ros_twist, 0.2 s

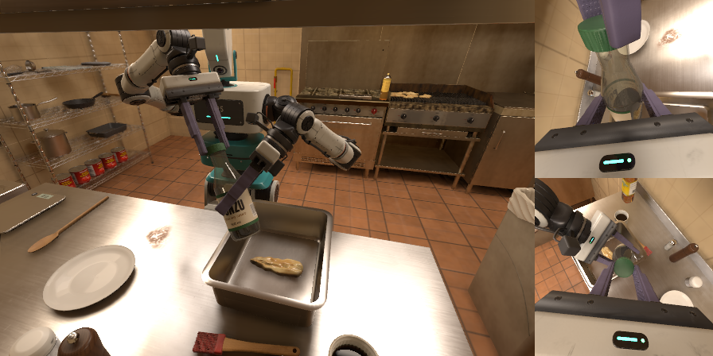R 535 175 324, 35 45 -82, 78 -63 -1, 43. L 592 219 206, 53 -52 -67, -84 -23 -49, 71. Camera 1013 435 536, -84 -24 -49, -27 96 -1

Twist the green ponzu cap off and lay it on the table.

right_twist: {linear: {x: -0.039, y: -0.065, z: 0.032}, angular: {x: -0.07, y: 0.07, z: -0.04}}
right_gripper: {position: 0.033}
left_twist: {linear: {x: -0.007, y: -0.008, z: -0.001}, angular: {x: -0.09, y: 0.00, z: 0.14}}
left_gripper: {position: 0.061}
